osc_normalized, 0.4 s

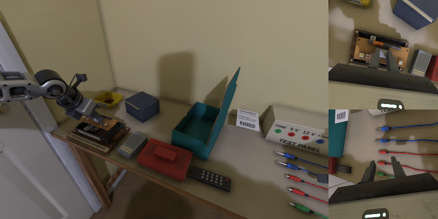R 479 -245 84, 43 42 -80, 34 -90 -28, 42. L 411 466 81, 47 1 -88, 4 -100 1, 19. Base. Head 26 36. Camera 119 39 446, 73 35 -59, 44 -90 0

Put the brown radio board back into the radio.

[0.000, 0.000, 0.000, 0.000, 0.000, 0.000, 0.24, 0.014, 0.022, -0.050, 0.000, 0.000, 0.000, 1.00, 0.000, 0.000, 0.000, 0.000, 0.000]
